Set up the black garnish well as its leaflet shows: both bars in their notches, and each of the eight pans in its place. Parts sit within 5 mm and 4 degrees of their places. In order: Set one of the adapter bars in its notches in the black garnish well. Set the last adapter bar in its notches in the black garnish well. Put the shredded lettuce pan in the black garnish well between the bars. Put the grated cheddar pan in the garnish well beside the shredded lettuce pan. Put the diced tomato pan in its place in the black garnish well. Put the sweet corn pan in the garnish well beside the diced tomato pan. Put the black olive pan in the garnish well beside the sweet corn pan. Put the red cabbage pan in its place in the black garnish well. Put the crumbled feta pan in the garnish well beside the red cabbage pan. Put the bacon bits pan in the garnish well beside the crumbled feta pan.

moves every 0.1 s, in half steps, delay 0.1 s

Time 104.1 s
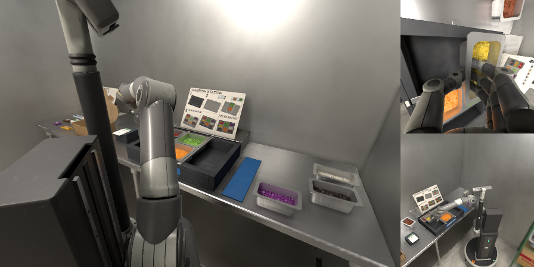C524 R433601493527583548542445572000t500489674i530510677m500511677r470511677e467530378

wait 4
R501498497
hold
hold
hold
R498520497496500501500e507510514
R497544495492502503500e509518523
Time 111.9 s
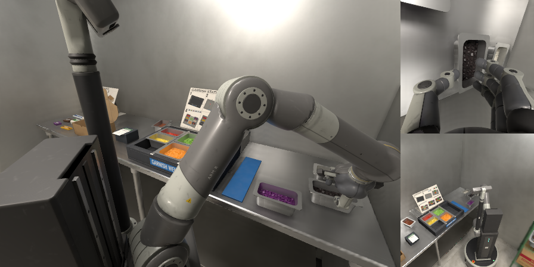C524 R632617379527581552537442572032t500471676i530526678m500526678r470526678e522523339

hold
hold
R500520500502500499500
R500540500
R500544500
R501536502
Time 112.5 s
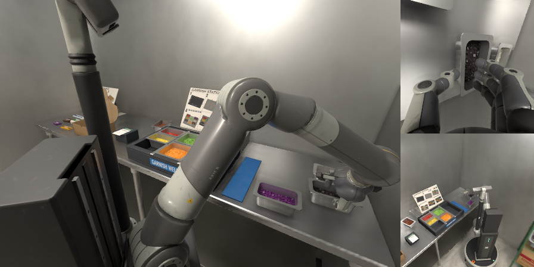C524 R632622379527581552537441572032t500471676i530526678m500526678r470526678e524524340

R501528504
R503522505t500504500i500496500m500497500r500497500
R502510506t500507498i500497499r500497499
R501502504t500503500i500497500r500498500
Rt500508497i500496499m500497499r500496499
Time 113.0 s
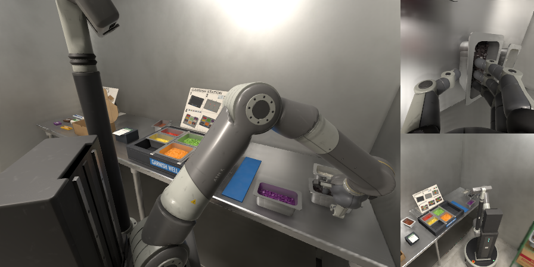C524 R632628380527581552537441572025t500475675i530523677m500524678r470523678e527526340

Rt500514495i500492498m500493498r500492498
Rt500503501i500496501m500496501r500496501
Rt500500502i500498501r500498501
Rt500498503i500498501m500498501r500498501
Rt500502501i500496500m500495500r500495500
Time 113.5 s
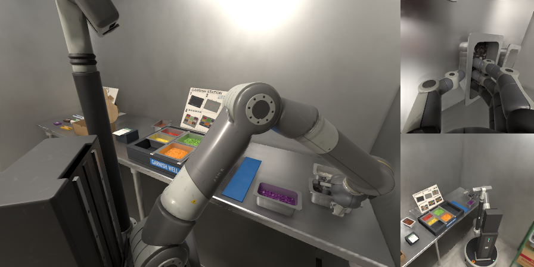C524 R632628380527581552537441572015t500481675i530518678m500519678r470518678e527526340

Rt500504501i500496500m500495500
Rt500504500i500496500m500495500r500495500
Rt500505500i500496500m500495500r500495500
Rt500505500i500495500m500495500r500495500
Rt500505500i500495500m500498500r500501500
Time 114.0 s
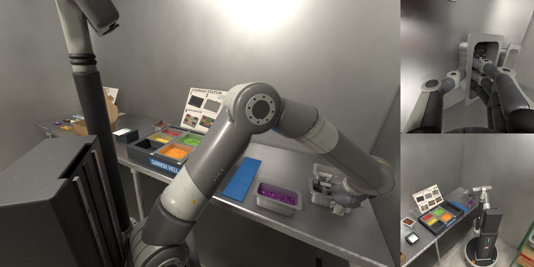C524 R632628381527581552537441572004t500486676i530513678m500513678r470512678e527526340

Rt500507497i500496498m500496498r500495498
Rt500517491i500491495m500490495r500489495
Rt500526485i500486493m500484493r500483493
Rt500526485m500485493r500484493
Ri500485494m500484494r500484493
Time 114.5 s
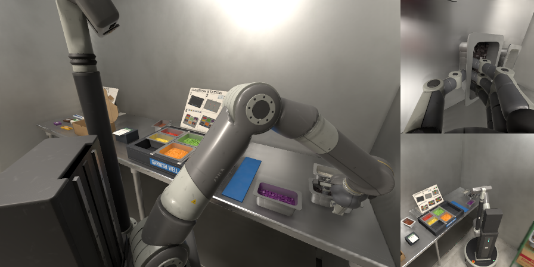C524 R632628380527581552537441572000t500489675i530511677m500511678r470510678e527526341

R501498502m500485493
hold
hold
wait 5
R501492502
R501486502500500500500
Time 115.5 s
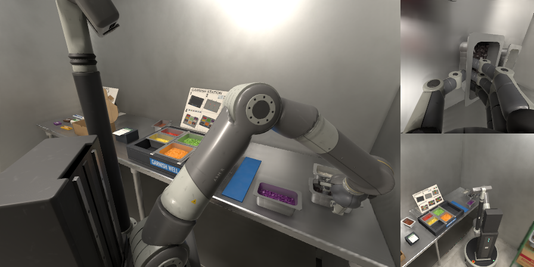C524 R633628381527581552537442572000t500489675i530511678m500510678r470510678e527526341

R501476504
R501466504498500501500
R501450502
R500438500
R499426498e474486498
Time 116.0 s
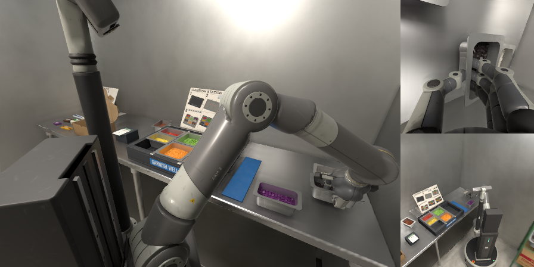C524 R633617382526582551538443573000t500489675i530511678m500510678r470510678e523524340

R492418503
R461416517
R426424530500502500500
R400450542
R389476547
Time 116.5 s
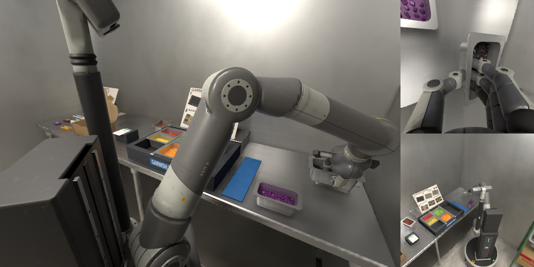C524 R622599386527582550538443573000t500489675i530511678m500510678r470510678e506515336

R385494548
R385496548498500501500
R385498548
R385498548
R384496546
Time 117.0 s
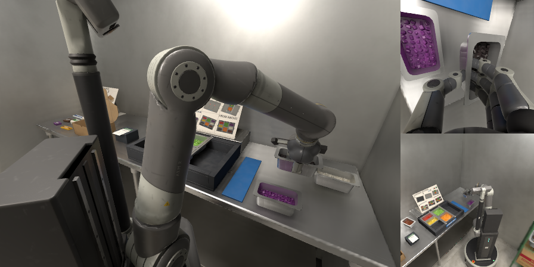C524 R590598400527583549539444573000t500489675i530511678m500510678r470510678e486509323

R385496548
R385498548498500501500
R385498548
R385498548499500503500
R387498547
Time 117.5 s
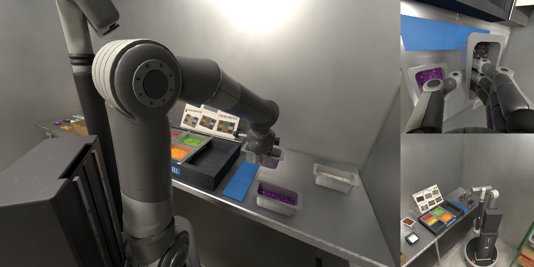C524 R558597414527583548539445573000t500489675i530511678m500510678r470510678e474508312

R385498548
R385496548500500500500
R385498548
R385498548499500503500t500524487i500485493
R387498547
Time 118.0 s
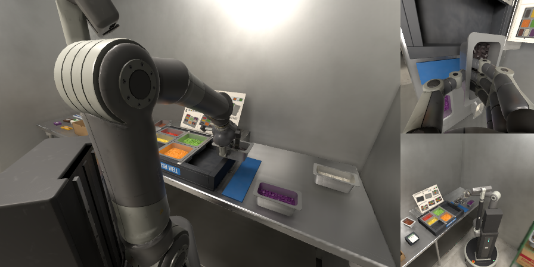C524 R524597429527584547540446574000t500489675i530511678m500510678r470510678e469509309

R385498548e502498513
R385498548500500500500e506498520
R385498548
R385498548501500502500
R384498546
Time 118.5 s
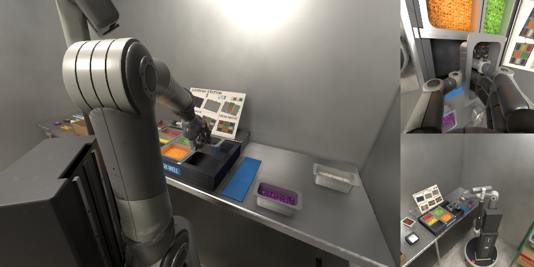C524 R492597443526585546541447574000t500489675i530510678m500510678r470510678e470508317

R387498547501500502500
R387498547
R385498548
R385498548501500502500
R385498548
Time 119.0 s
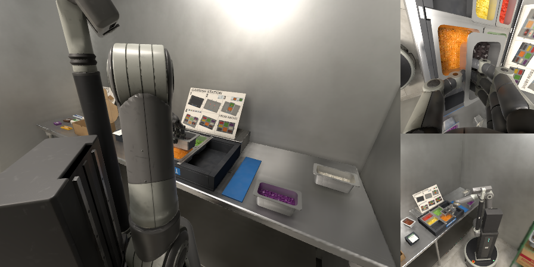C524 R463597455526585546542448574000t500489675i530510678m500510678r470510678e476510336

R385498548
R385498548
R388498546500500500500
R402500538
R422500532
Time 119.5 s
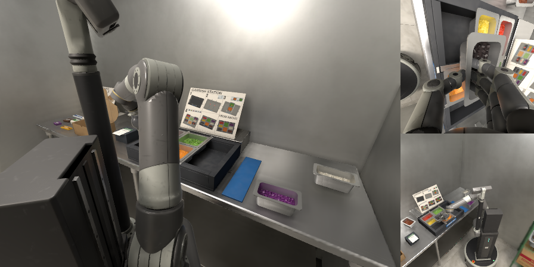C524 R432597468526586544543449575000t500489675i530510678m500510678r470510678e472519362

R447504522
R466508514
R482506505
hold
hold
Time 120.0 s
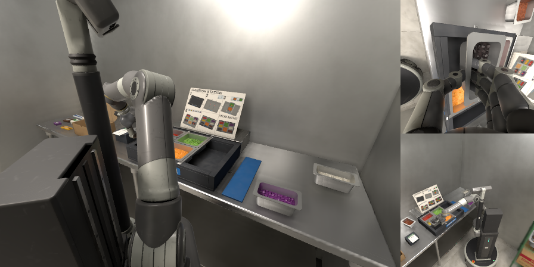C524 R421599473526586544543449574000t500489675i530510678m500510678r470510678e467523369

R502498499
hold
hold
R501498497
hold
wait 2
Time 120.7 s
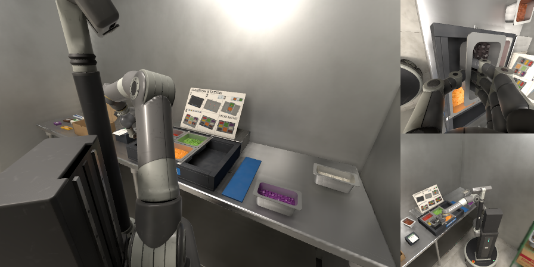C524 R421599473526586545543449574000t500489675i530510678m500510678r470510678e467523369

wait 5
R499516496494500502500
R497536492489500505500
R495548493491500504500
R495546493493500505500
R497540495488500508500i500484492
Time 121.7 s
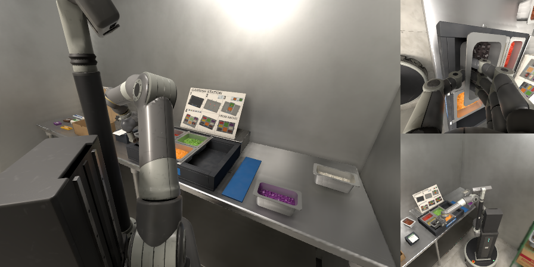C524 R420609471522590538544456578000t500489675i530510678m500510678r470510678e468526373

R501532497482500510500
R502522499484500509500
R500514500487500509500t500518491i500488495m500489496r500488495
R503502501485500510500t500506498i500496499m500496499r500496499
R504496502479500512500t500499500i500501500m500501500r500501500
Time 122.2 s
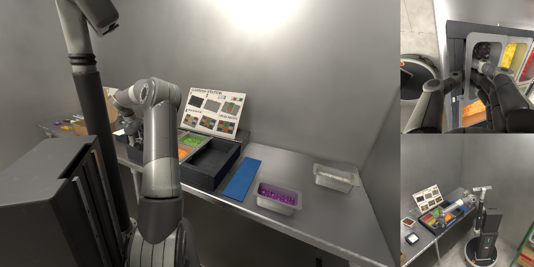C524 R420615471514596524548473583000t500489675i530511678m500511678r470510678e471530379

R500498500479500512500t500498500i500502500m500502500r500502500
R498498497481500511500t500497499i500503499m500503499r500503499
R498498494484500509500t500496499i500503499m500503499r500503499
R498500494487500506500t500497500
R498500494491500504500t500493501i500506500m500506500r500506500
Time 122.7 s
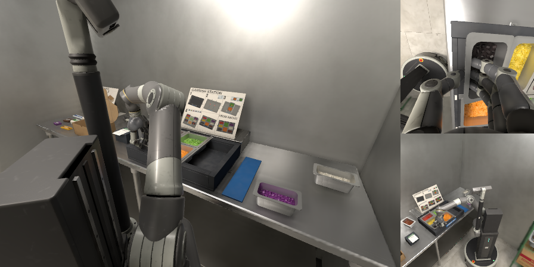C524 R419615470504600507549492586010t500483675i530516678m500516678r470516678e473536385

R498498497495500503500t500492500i500506500m500506500r500506500
R498498497t500493500
Rt500497500i500501500m500501500r500501500
Rt500500501
Rt500501500
hold
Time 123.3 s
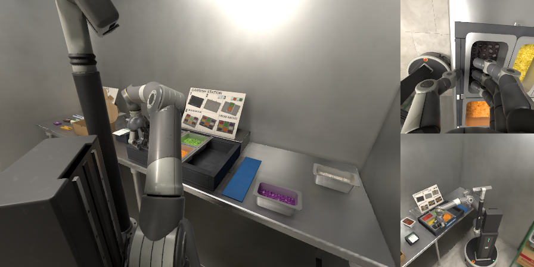C524 R419615470503600505550494587021t500477676i530521678m500521678r470521678e473536385

hold
R501490497
R501478497
R500464500
R503458498t500496500i500504500m500504500r500504500
R529464482499500498500
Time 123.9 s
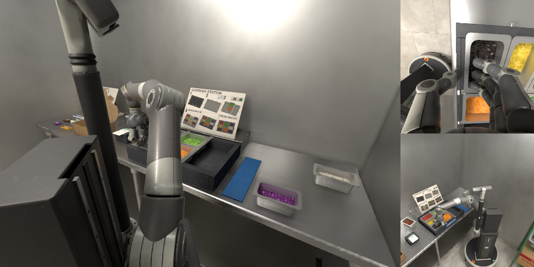C524 R419608469503600505549494587022t500476676i530521678m500521678r470521678e472534384

R558476465
R585486451497500499500r500502500
R600494441496500498500
R607498436496500498500
R607498436496498498500
